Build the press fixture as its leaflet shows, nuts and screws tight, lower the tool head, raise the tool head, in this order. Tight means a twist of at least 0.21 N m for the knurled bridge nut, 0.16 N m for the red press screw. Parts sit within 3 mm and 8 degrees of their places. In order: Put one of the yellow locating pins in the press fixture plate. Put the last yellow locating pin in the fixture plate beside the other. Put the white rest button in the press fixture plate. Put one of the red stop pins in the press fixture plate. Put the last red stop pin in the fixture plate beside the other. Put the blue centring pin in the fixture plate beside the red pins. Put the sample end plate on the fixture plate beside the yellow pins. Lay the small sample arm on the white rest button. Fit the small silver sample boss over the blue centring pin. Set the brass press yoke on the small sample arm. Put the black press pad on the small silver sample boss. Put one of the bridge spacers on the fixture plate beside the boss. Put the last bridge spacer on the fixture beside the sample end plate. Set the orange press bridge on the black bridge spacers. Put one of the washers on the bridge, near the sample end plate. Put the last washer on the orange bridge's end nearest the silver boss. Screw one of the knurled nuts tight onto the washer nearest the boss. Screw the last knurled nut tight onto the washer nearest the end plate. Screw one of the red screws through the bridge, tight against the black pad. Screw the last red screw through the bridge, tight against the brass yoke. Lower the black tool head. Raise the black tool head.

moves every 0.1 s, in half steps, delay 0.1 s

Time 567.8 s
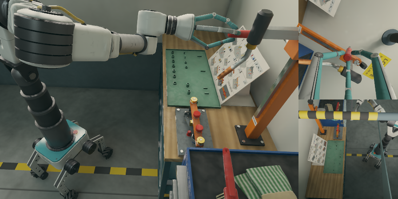C547 R572579406600509497509400500024t500480700i515508700m484509700e448547337

R499498503t500512496i484491494m518490493
R498498501502502499500t500523490i471483485m532482485
R498498501t500522491m530483486
Rt500524490i469482483m534480483
R496504502t500523491
R496518502i470482484
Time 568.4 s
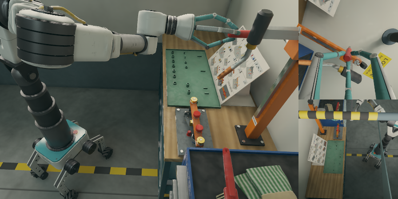C547 R572579406600508496508400499019t500483698i512508699m486509699e449548337

R496536502t500527490i465479481m538477480
R496558502t500529488i461476477m542474476
R498578501t500533485i457473473m546471472
R498598501t500532486
R498612501
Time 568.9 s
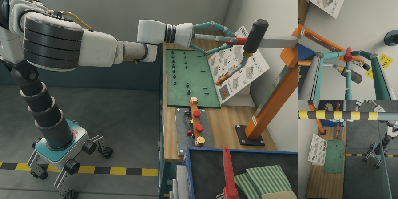C547 R572590406600508496507400499019t500484697i512509699m486510699e452551339

R498624501
R496628502
R496632502
R498632501
R498632501
